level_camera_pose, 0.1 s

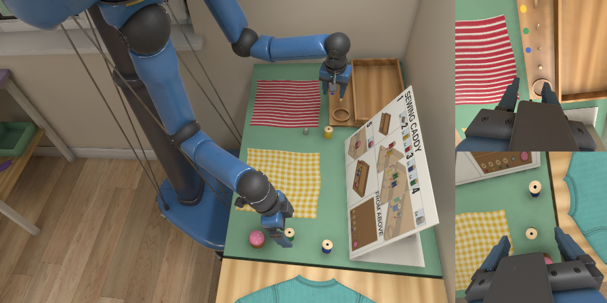R 26 945 438, 34 94 -5, -15 0 -99, 94. L 237 928 929, 6 99 14, 90 0 -43, 48. Base. Camera 1026, -12 79 60, 99 15 0
R506736359534594495485500401094 L559732482506599514590500457048 B500500500

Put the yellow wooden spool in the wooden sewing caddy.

L555732469507599513589500454048
